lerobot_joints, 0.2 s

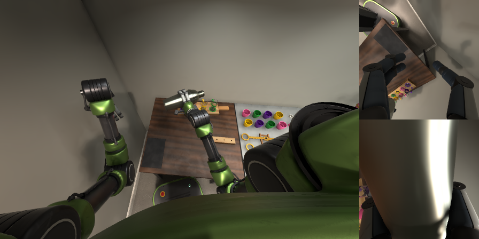R joints -7 -12 125 0 -63 0, 590 -158 290, 99 11 0, 0 1 100, 35, tips 0 -36 143, 12 16 143, -12 17 143. L joints -8 19 124 -22 -106 -160, 536 203 321, 0 0 -100, 90 43 0, 56, tips 0 37 146, 12 -35 146, -12 -35 146. Torso joints 716. Base. Head -15 60. Camera 98 -13 885, 48 -14 -87, -27 -96 0
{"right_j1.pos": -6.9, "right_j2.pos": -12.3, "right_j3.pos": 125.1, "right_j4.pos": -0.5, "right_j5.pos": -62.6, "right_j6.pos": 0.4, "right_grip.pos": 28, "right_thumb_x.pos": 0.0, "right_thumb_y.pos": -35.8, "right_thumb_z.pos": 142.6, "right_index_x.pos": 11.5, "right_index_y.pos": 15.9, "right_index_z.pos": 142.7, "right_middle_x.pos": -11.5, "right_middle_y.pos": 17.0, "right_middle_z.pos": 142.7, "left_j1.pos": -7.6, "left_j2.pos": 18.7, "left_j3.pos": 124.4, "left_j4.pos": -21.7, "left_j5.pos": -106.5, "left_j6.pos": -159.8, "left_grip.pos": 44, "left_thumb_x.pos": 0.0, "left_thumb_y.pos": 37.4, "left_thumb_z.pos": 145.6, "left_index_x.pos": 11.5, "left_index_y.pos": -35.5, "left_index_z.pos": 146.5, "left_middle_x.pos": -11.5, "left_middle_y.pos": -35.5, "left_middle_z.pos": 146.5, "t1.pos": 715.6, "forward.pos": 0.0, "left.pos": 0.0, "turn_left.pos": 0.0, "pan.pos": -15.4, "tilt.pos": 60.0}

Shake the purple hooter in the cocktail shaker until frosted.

{"right_j1.pos": 8.8, "right_j2.pos": -12.2, "right_j3.pos": 125.2, "right_j4.pos": 1.3, "right_j5.pos": -62.9, "right_j6.pos": -1.5, "right_grip.pos": 16, "right_thumb_x.pos": 0.0, "right_thumb_y.pos": -0.3, "right_thumb_z.pos": 131.7, "right_index_x.pos": 11.5, "right_index_y.pos": -9.4, "right_index_z.pos": 132.0, "right_middle_x.pos": -11.5, "right_middle_y.pos": -13.0, "right_middle_z.pos": 128.7, "left_j1.pos": -7.6, "left_j2.pos": 18.7, "left_j3.pos": 124.4, "left_j4.pos": -21.7, "left_j5.pos": -106.5, "left_j6.pos": -159.8, "left_grip.pos": 44, "left_thumb_x.pos": 0.0, "left_thumb_y.pos": 37.4, "left_thumb_z.pos": 144.9, "left_index_x.pos": 11.5, "left_index_y.pos": -36.4, "left_index_z.pos": 146.4, "left_middle_x.pos": -11.5, "left_middle_y.pos": -36.4, "left_middle_z.pos": 146.4, "t1.pos": 715.7, "forward.pos": 0.0, "left.pos": -0.2, "turn_left.pos": 0.0, "pan.pos": -15.4, "tilt.pos": 60.0}
